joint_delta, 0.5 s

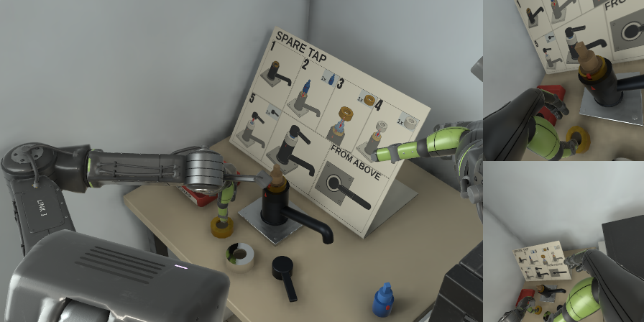R joints 104 13 -40 82 -98 91 -86, 455 64 493, -17 82 -55, 97 5 -22, 96, tips 15 -12 123, 21 106 124, 4 106 125, -13 107 122, -28 104 102. L joints 44 85 -47 122 49 -87 86, 409 451 63, 0 0 -100, -65 -76 0, 43, tips 15 -17 125, 24 -75 126, 6 -76 126, -10 -40 65, -21 -39 59. Torso joints 323. Base. Camera -17 -296 983, 39 62 -68, 84 -54 -1

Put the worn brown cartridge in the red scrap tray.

R497502500505499499502500 L655401556373574445245487t500491498i500507498m500507498r500500499l500500499 T502 B500500500
